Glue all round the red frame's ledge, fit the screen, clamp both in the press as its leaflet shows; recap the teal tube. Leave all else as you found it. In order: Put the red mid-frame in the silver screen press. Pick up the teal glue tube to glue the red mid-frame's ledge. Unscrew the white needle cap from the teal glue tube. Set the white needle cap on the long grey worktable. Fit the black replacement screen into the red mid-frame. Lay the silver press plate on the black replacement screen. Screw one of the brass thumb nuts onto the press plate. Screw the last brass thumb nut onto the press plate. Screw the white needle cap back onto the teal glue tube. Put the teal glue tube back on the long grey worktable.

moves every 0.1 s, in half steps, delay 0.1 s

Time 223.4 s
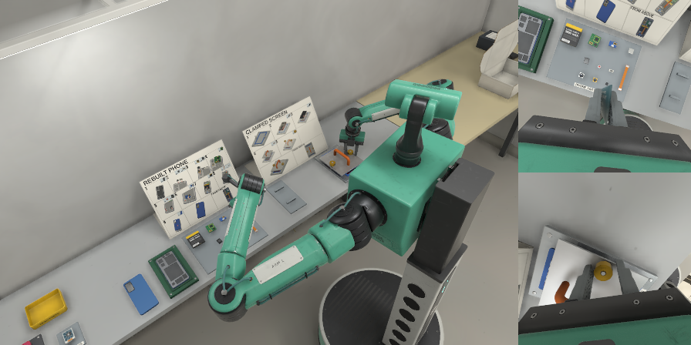C545 R578829599500600501595500469037e668752602 L454780481470591529570500571011e455746374

R502498499499390498500
R502498499499390498500
R501498497498390501500
R501498497498390501500e497490504
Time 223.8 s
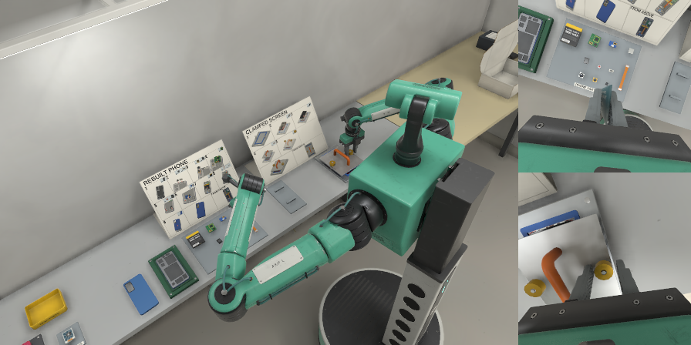C545 R578829599501600500582499557037e668752602 L454780481470591529570500571011e455746374

R502498499500388500500
R500498500500388500500
R502498499500390500500
R502498499498390501500
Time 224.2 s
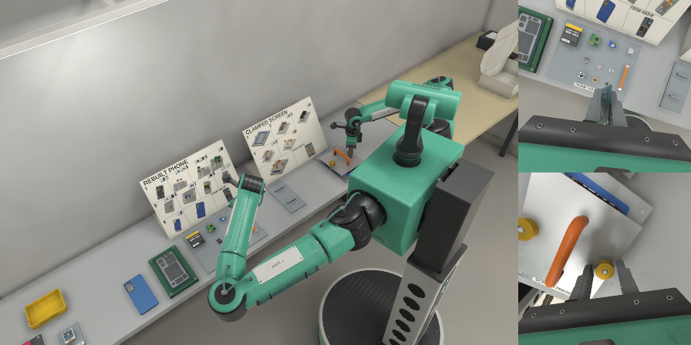C545 R578829599500600500513500599037e667750602 L454780481470591529570500571011e455746374

R502498499498390501500e497494502
R502500499500390500500
R502498499500390500500
R502498499500388500500e495492503
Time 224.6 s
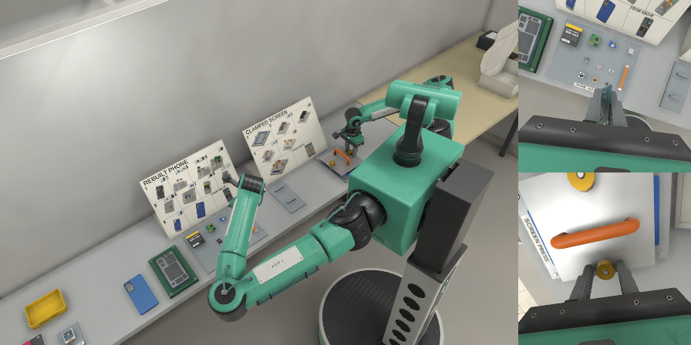C545 R578829599500600500445500583037e667749603 L454780481470591529570500571011e455746374

R502498499500388500500
R499498498500390500500
R501498497500404500463
R502498499500480500500
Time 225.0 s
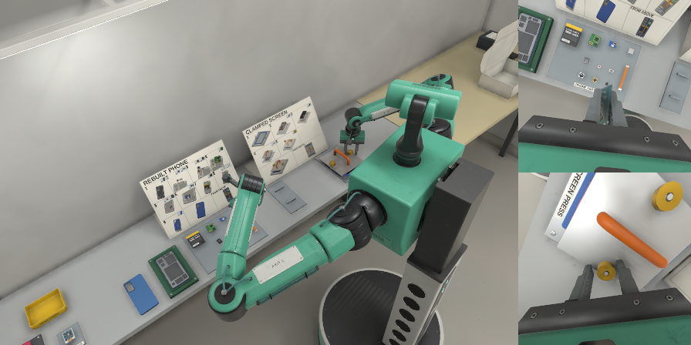C545 R578829599500600501400500506037e667748603 L454780481470591529570500571011e455746374

R502500499500564500500
R504500500500604500500e498500501
R504500500500612500500
R504500500500614500500
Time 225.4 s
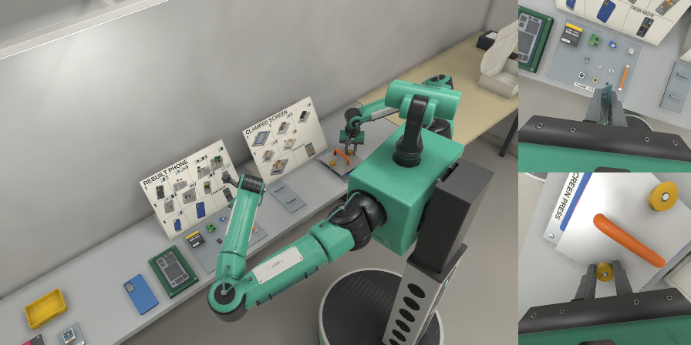C545 R578829599500600501404499528026e667748603 L453780481470591529570500571011e455746374

R504500500500614500500
R506500499500614500500
R506500499500614500500e502504499
R508500498500614500500
